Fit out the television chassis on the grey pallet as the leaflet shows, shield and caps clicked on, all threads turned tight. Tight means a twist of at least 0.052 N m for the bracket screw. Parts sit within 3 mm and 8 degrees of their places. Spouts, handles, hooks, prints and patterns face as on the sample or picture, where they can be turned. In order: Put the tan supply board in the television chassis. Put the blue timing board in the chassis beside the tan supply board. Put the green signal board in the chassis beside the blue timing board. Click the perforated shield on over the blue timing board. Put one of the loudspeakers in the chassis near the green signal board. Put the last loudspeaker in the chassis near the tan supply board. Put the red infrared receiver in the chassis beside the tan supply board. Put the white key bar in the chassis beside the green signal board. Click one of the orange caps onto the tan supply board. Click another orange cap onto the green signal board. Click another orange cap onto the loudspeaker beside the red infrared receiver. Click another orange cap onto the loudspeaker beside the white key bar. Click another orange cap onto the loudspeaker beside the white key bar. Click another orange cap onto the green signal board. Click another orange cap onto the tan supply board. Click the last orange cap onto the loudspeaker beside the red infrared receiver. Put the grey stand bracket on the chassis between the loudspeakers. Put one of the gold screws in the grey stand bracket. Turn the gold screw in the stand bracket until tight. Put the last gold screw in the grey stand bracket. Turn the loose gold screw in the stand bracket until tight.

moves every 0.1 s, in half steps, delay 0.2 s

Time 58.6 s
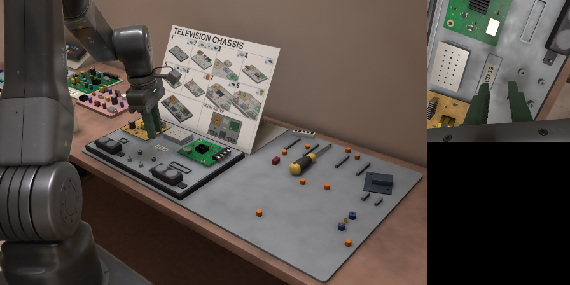C530 R452647511508600498469500405023e427519455

R632506469502438486500
R632506469504438487500
R630506468504438487500
R629506470506438487500
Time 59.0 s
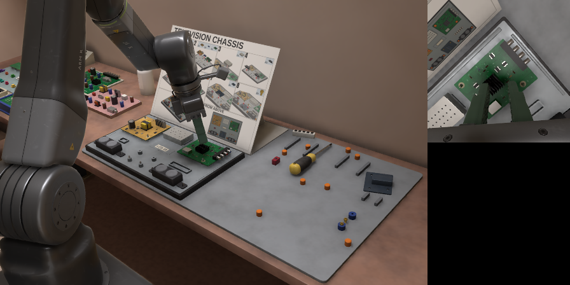C530 R484649503518598504521500402023e441520453

R620506473507442490500
R604508477507450490500
R575514482504466493500
R543520491501484496500
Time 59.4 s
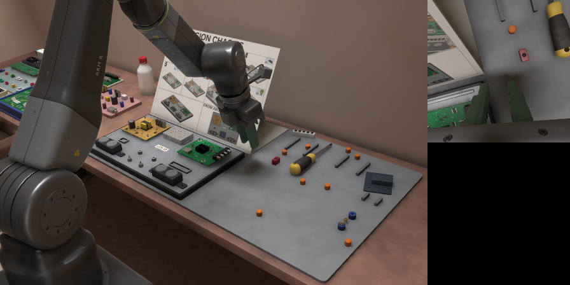C530 R509650497521597516559501419023e456522449

R518518497501494498500
hold
hold
R499498497
